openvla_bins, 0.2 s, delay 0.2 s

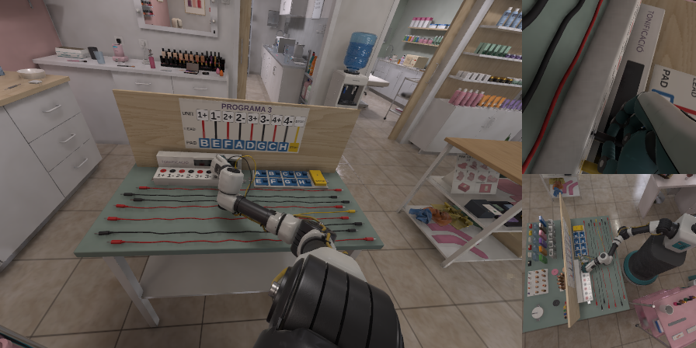R -143 -27 860, 28 -14 95, -92 -33 22, 0, tips 17 37 106, 18 57 108, 7 46 62, -10 43 56, -23 42 51. Base. Head -62 34. Camera 574, 11 -79 -60

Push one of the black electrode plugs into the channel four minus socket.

128 132 130 129 126 129 1 128 128 128 128 128 128 128 128 128 128 128 128 128 128 128 128 128 128 128 128
